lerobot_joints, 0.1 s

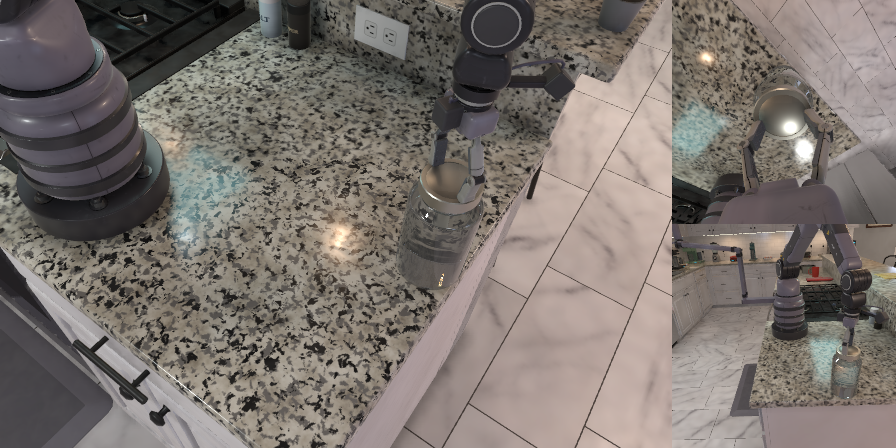R joints -21 47 90 0 43 141, 467 175 180, 0 0 -100, 86 -51 0, 55. Camera 600 -259 612, -35 53 -77, 81 58 3
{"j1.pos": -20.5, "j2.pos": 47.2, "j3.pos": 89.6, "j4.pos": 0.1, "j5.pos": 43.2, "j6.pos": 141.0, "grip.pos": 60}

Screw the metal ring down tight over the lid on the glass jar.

{"j1.pos": -20.7, "j2.pos": 48.1, "j3.pos": 90.1, "j4.pos": -0.7, "j5.pos": 41.6, "j6.pos": 151.8, "grip.pos": 56}
